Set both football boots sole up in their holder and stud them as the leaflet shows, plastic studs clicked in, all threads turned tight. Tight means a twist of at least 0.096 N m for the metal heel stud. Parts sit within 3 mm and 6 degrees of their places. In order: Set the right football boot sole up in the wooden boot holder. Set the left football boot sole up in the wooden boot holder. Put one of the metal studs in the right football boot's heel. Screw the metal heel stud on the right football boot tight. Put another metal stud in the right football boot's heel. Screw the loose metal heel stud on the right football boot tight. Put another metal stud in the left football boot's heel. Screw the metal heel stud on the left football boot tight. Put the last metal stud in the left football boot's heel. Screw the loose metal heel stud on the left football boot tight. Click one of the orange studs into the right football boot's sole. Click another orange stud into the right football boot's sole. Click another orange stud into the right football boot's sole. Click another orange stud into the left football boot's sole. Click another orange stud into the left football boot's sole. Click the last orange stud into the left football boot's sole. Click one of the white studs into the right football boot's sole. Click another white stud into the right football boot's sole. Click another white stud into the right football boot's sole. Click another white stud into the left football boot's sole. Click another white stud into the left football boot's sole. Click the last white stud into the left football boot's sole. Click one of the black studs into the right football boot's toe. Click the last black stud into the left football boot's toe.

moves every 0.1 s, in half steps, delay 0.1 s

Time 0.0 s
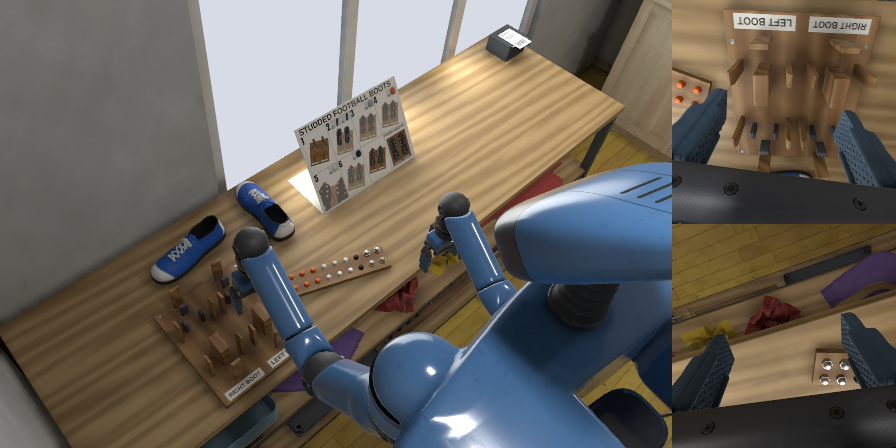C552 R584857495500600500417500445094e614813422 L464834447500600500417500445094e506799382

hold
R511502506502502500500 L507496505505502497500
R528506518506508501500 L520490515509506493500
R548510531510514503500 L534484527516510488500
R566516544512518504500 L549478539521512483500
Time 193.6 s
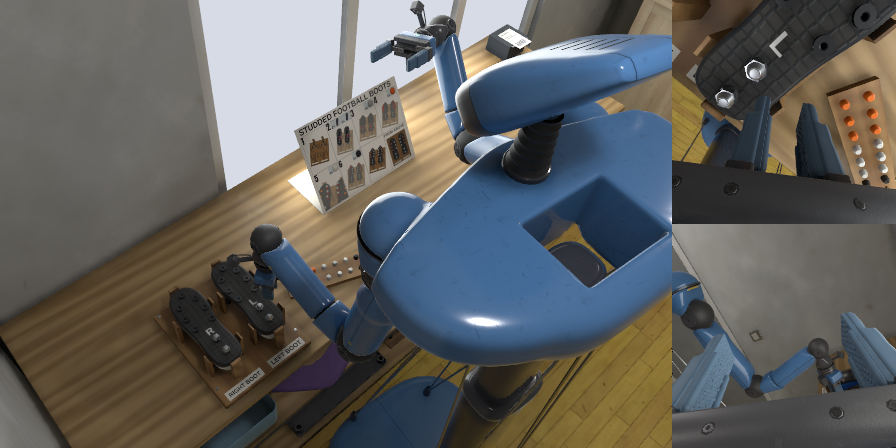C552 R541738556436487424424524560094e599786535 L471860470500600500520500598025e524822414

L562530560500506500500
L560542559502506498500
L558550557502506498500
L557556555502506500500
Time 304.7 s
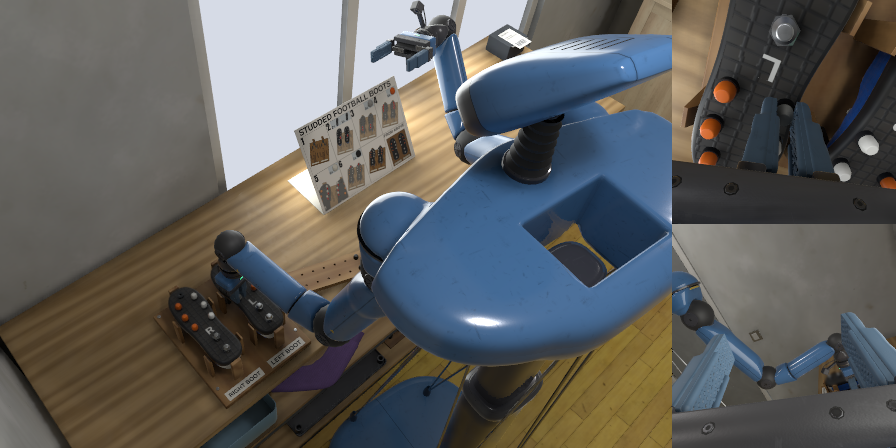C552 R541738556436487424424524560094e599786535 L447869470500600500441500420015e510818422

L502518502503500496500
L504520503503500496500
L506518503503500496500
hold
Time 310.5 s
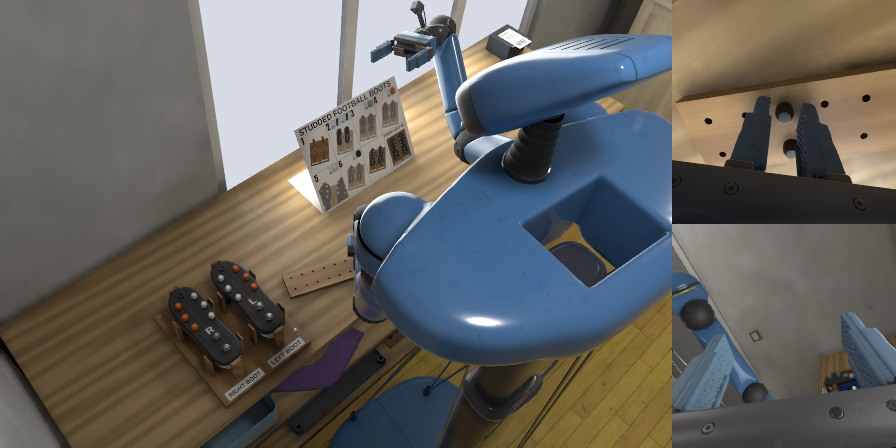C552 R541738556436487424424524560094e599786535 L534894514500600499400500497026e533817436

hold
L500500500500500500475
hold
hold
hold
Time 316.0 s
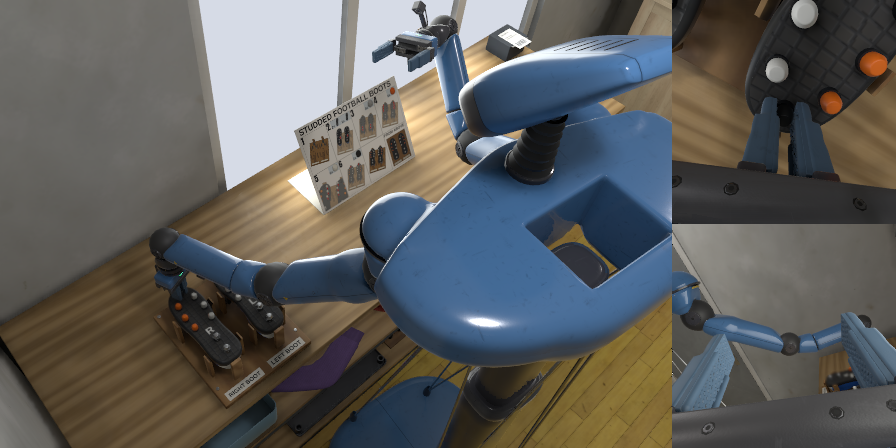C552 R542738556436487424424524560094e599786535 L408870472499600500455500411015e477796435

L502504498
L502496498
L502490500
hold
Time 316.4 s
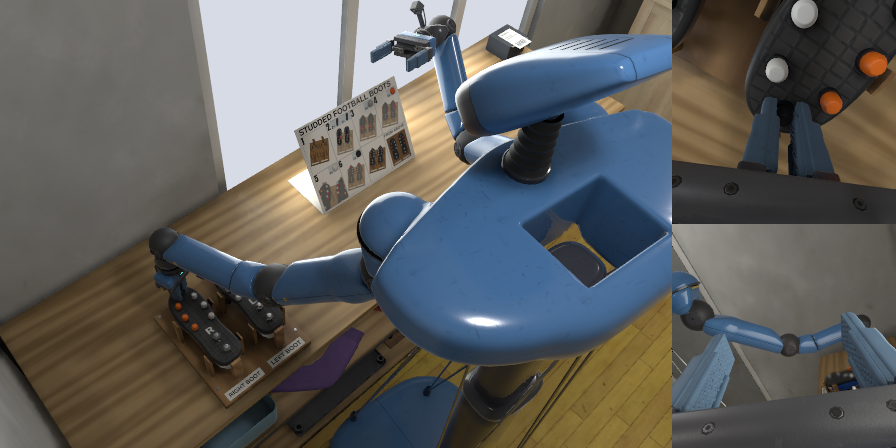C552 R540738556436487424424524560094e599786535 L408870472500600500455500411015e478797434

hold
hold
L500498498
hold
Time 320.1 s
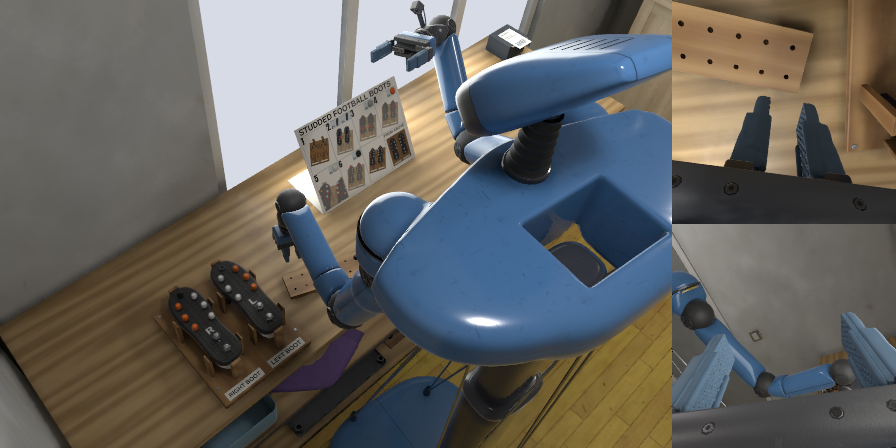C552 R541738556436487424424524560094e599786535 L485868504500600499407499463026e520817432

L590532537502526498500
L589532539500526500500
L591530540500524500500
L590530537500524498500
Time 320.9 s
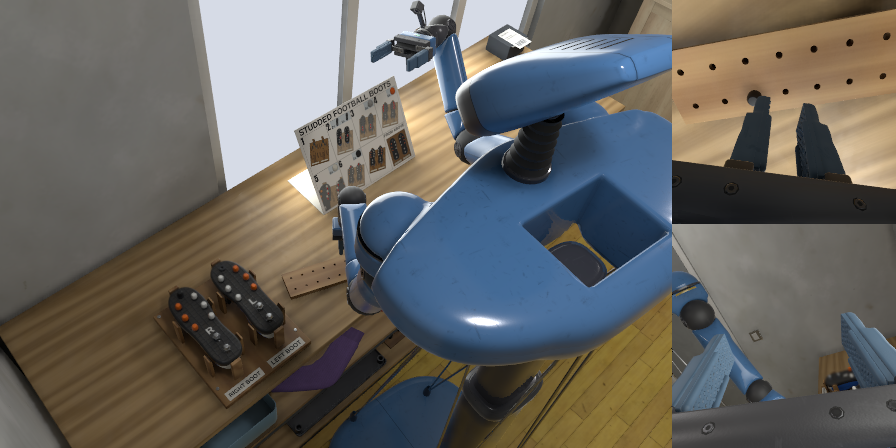C552 R541738556436487424424524560094e599786535 L524883520500600499400500499026e530815441

L523526509500506500500
L509518505500502498500
L504510501
hold
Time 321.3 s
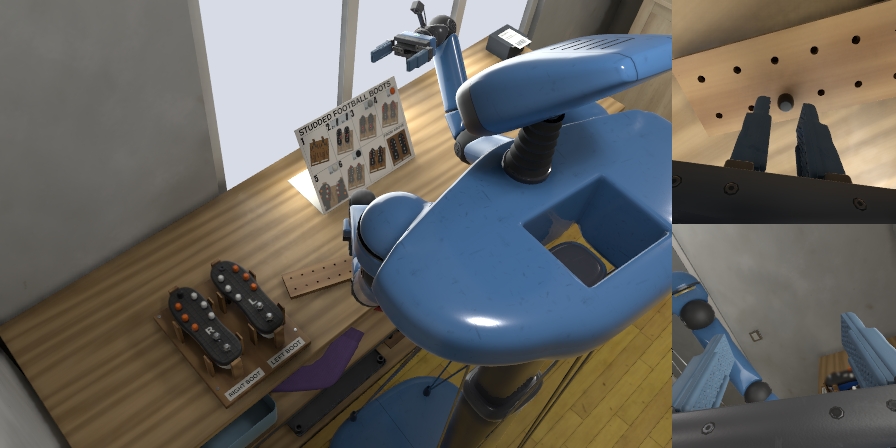C552 R541738556436487424424524560094e599786535 L530889523500600499400500505026e532813445

hold
hold
L498510500
L496522499
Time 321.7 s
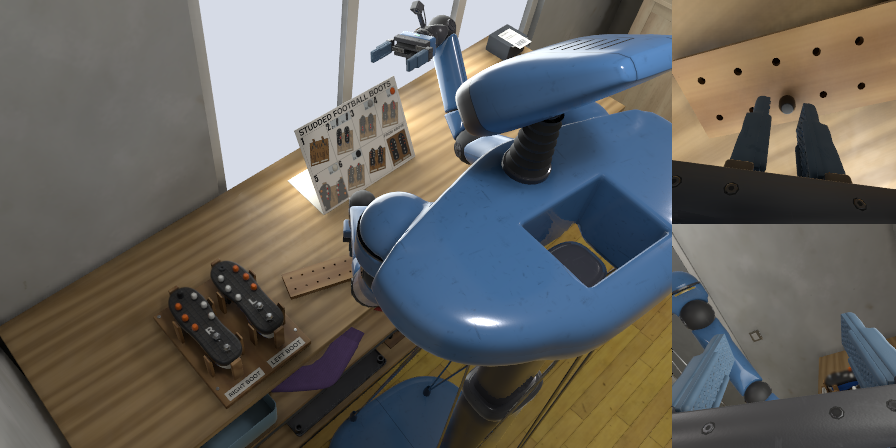C552 R541738556436487424424524560094e599786535 L530890523500600500400500505026e532813445

L496524499
L498520502
hold
L500502498
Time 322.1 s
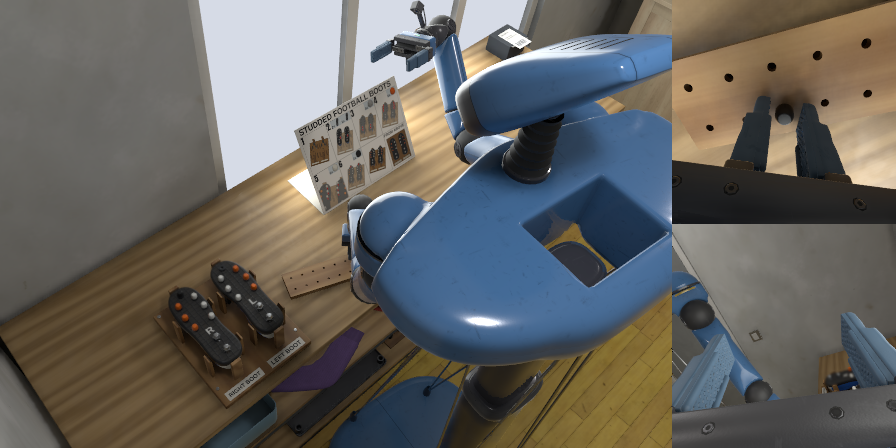C552 R541738556436487424424524560094e599786535 L530895523500600499400500505026e532812446

L500500498500500500475
hold
hold
hold
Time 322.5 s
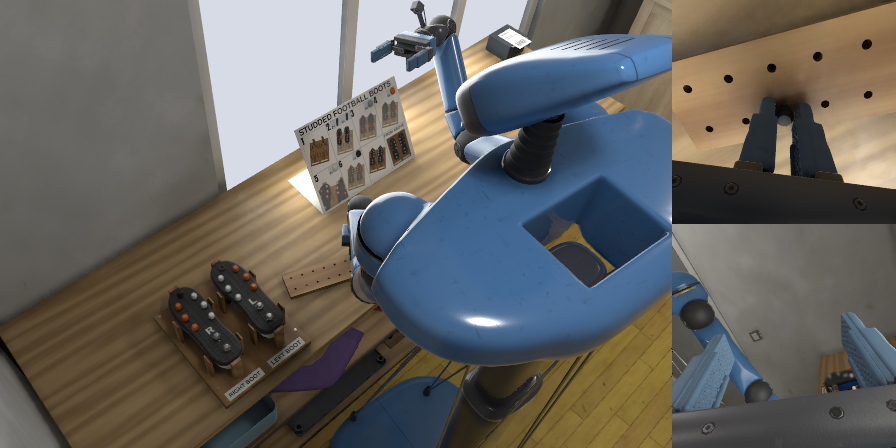C552 R541738556436487424424524560094e599786535 L530895523500600500400500505015e532812447

L500498500
L500492500
L498484500
L494472497
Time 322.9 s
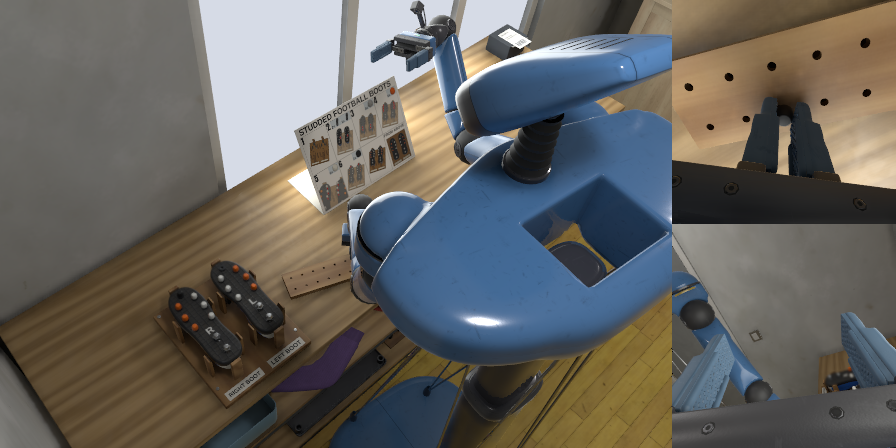C552 R541738556436487424424524560094e599786535 L530894523500600500400500505015e532812446

L489464494500498500500
L471458492500492500500
L454454485500486502500
L434458480500482500500
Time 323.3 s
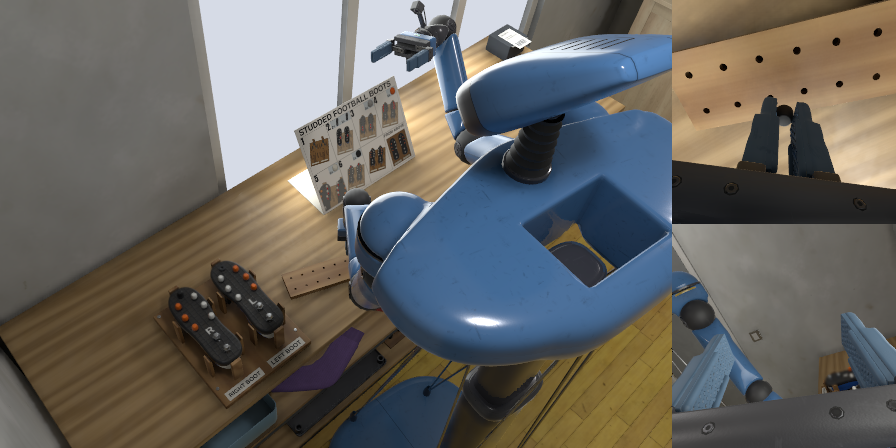C552 R541738556436487424424524560094e599786535 L525885521500600500400500501015e531814443

L419462476500478500500
L409464473498476500500
L403466470498474502500
L403468470500474502500
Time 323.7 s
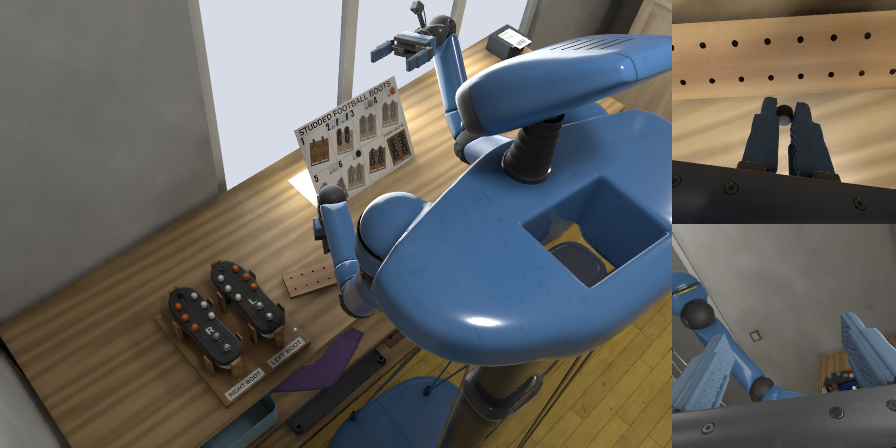C552 R541738556436487424424524560094e599786535 L506877516501600500401501484015e526816439

L403468470500474500500
L403468470500474500500
L403466472500472502500
L403466472498472502500
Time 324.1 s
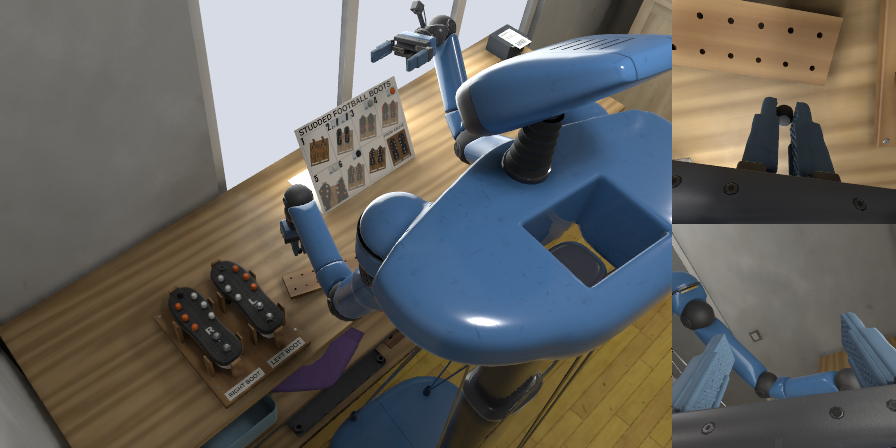C552 R541738556436487424424524560094e599786535 L485870509501600500407501464015e519815437

L401466471498474500500
L403470470500474500500
L401474471500474502500
L401480469500474502500
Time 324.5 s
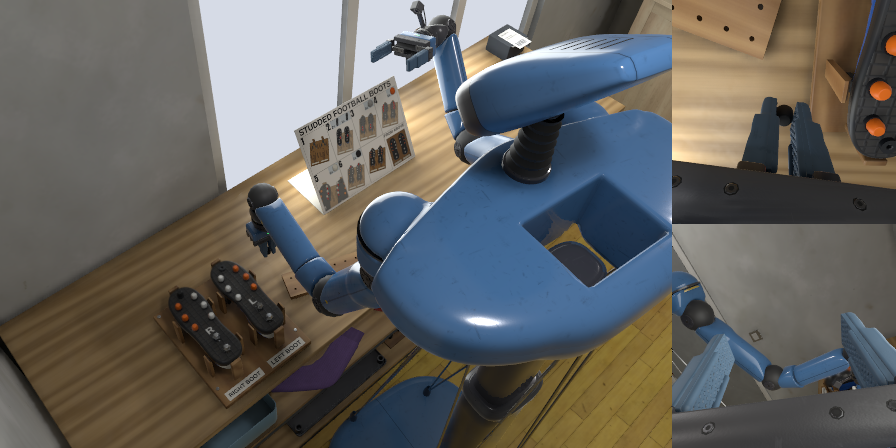C552 R541738556436487424424524560094e599786535 L463863503501600500416501445015e510813438

L403486470500474502500
L411498473500474502500
L421510476500478500500
L440518481500484500500
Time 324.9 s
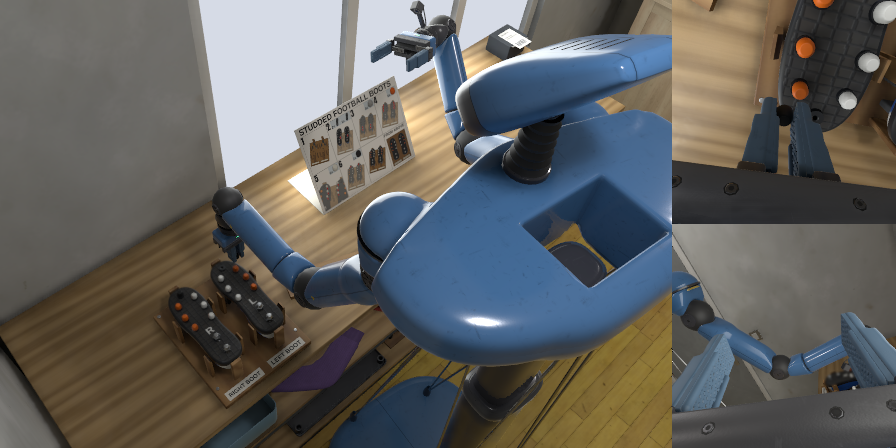C552 R541738556436487424424524560094e599786535 L442861497501600500429500430015e499808440

L459522488500490502500
L479522493500494502500
L492518497
L500510500
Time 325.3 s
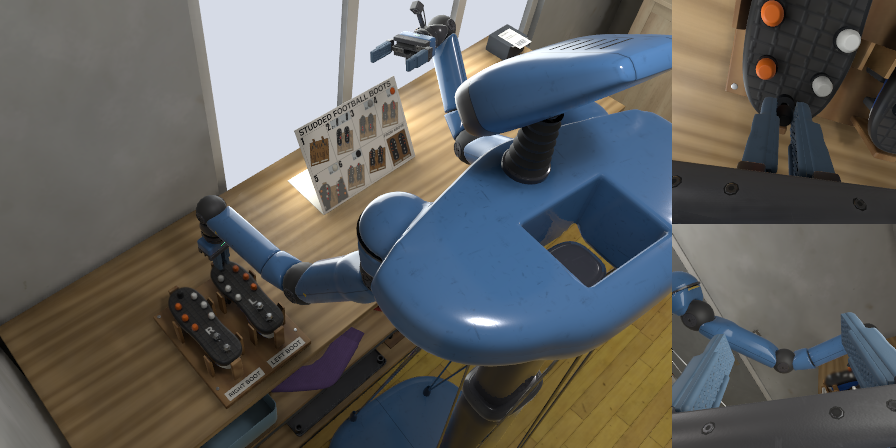C552 R541738556436487424424524560094e599786535 L434866494501600500434500425015e493805441

hold
hold
hold
L500508500
L498514500
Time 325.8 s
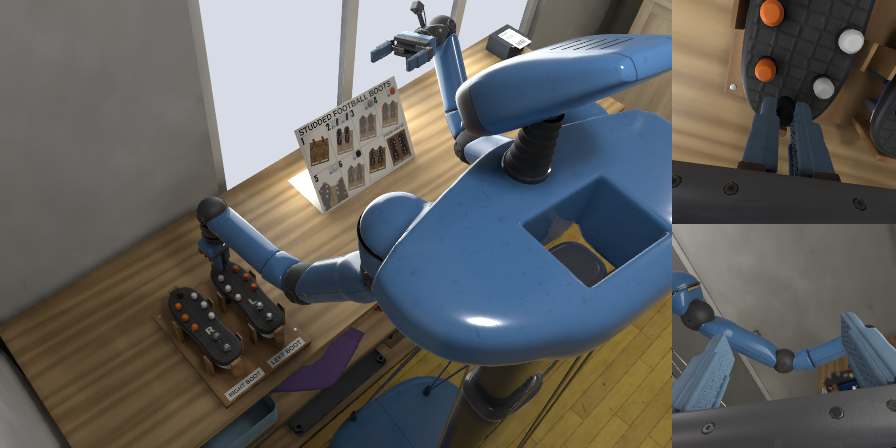C552 R541738556436487424424524560094e599786535 L434867494500600500434500425015e493805441

L498514500
L500514500
L500516500
L500520498
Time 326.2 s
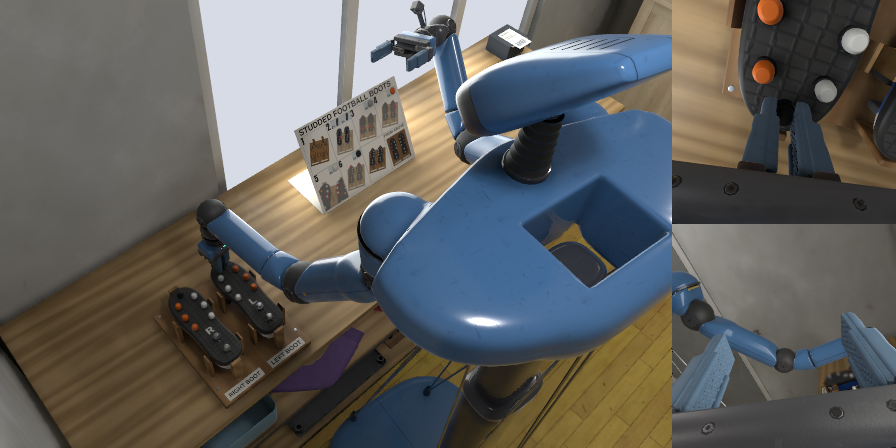C552 R541738556436487424424524560094e599786535 L433869494500600500434500425015e492804441

L500522498
L500518500
L500512498
L500506498
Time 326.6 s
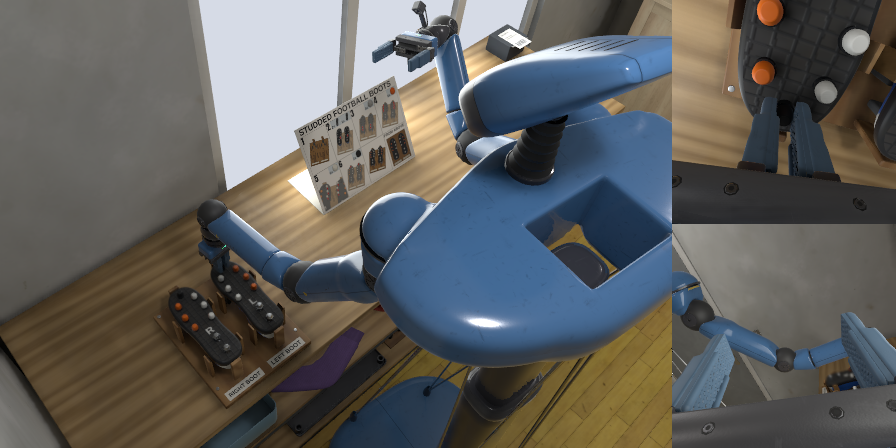C552 R542738556436487424424524560094e599786535 L434869494500600500434500425015e492804441

L500498500
L500492500
hold
hold
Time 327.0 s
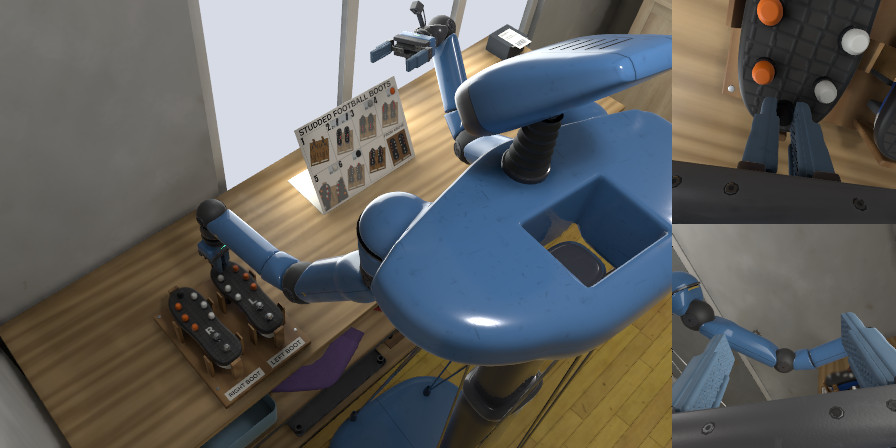C552 R540738556436487424424524560094e599786535 L433869495500600500434500425015e493805441

L502496498
hold
hold
L500504500
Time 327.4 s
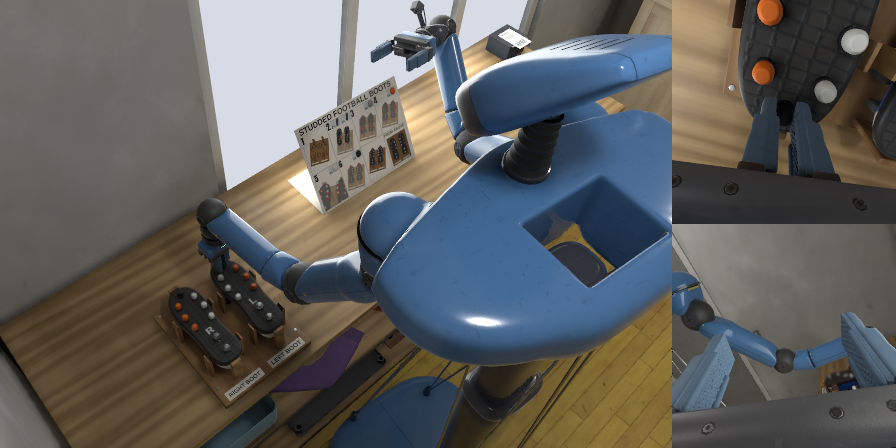C552 R541738556436487424424524560094e599786535 L434868494500600500434500425015e493805441

L500506500500500500510
hold
L500500498
hold
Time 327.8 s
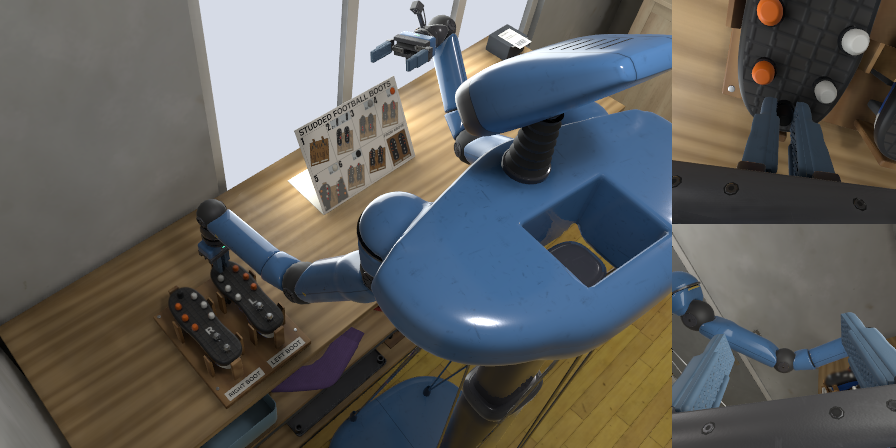C552 R541738556436487424424524560094e599786535 L433869494500600500434500425015e493805441

hold
hold
L500496500
L500478500
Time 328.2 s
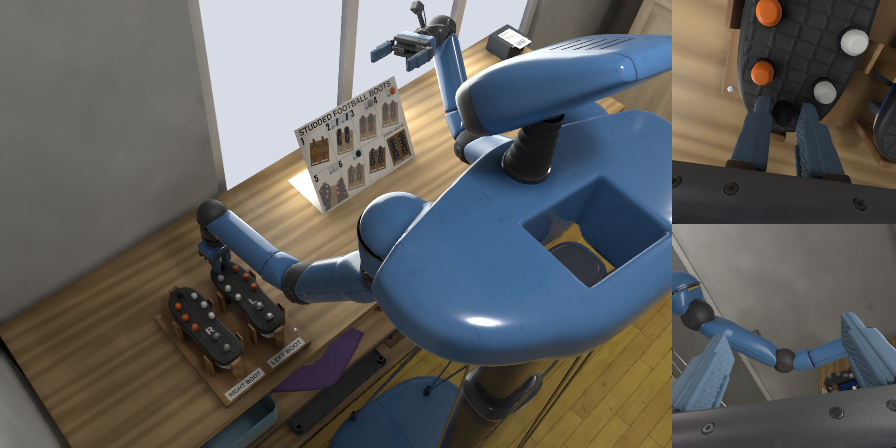C552 R541738556436487424424524560094e599786535 L433869494500600500434500425025e493805441

L502456500
L509432507
L516416514502500500500
L525412522504500503500
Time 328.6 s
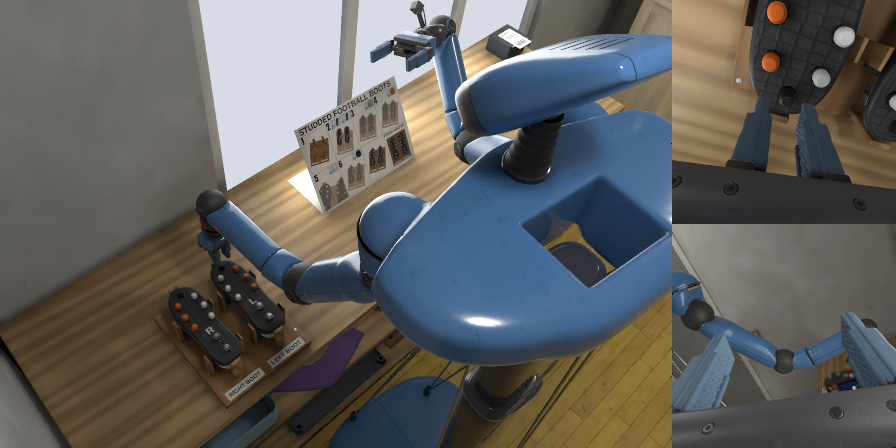C552 R541738556436487424424524560094e599786535 L435858495500600500434500425025e493805441

L530420527
L525440524502500502500
L518460517
L509480507
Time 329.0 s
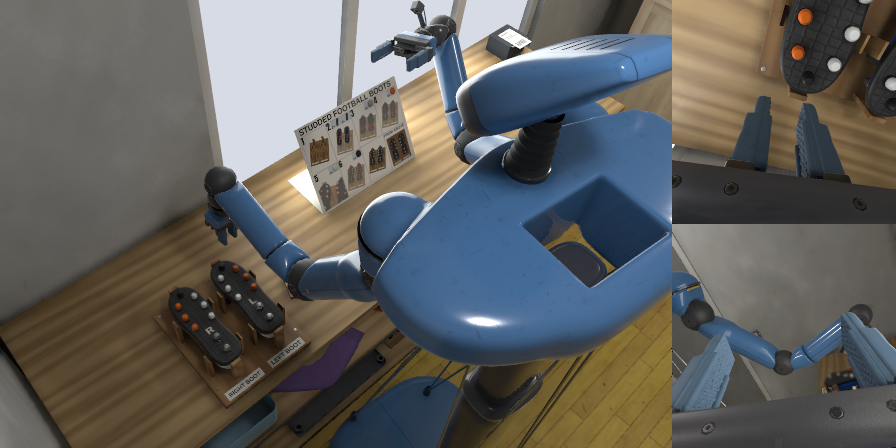C552 R541738556436487424424524560094e599786535 L440842500497600502434500425025e495805443

L502492502
hold
hold
hold
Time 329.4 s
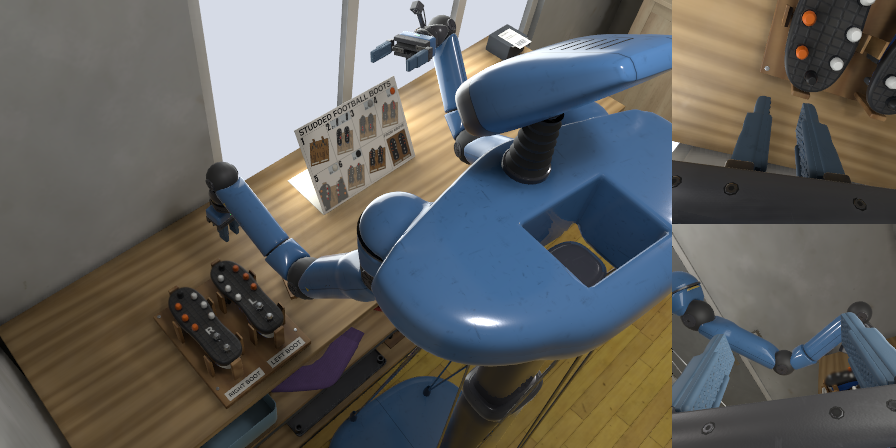C552 R541738556436487424424524560094e599786535 L441841501498600502434500425025e495804444

hold
hold
hold
hold
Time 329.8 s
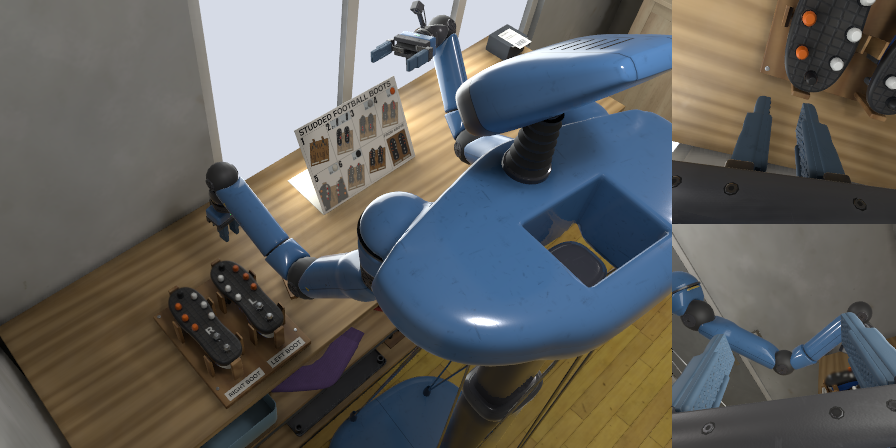C552 R541738556436487424424524560094e599786535 L441841501498600502434500425025e495804444

hold
hold
hold
hold
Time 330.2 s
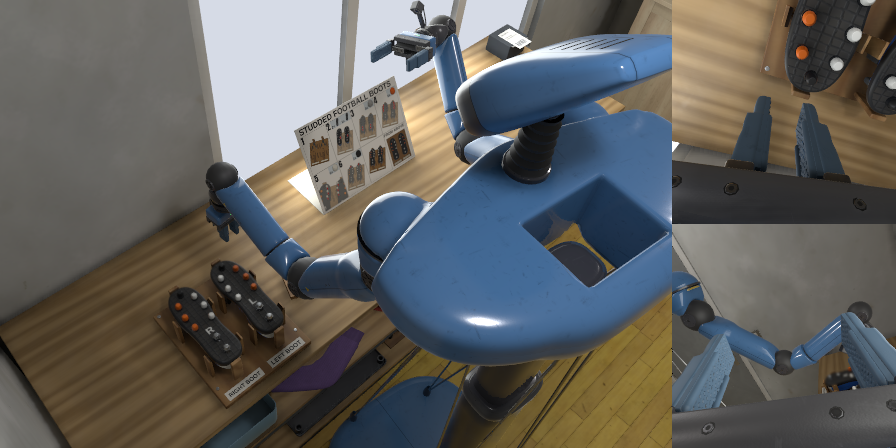C552 R541738556436487424424524560094e599786535 L441841501498600502434500425025e495804444

done
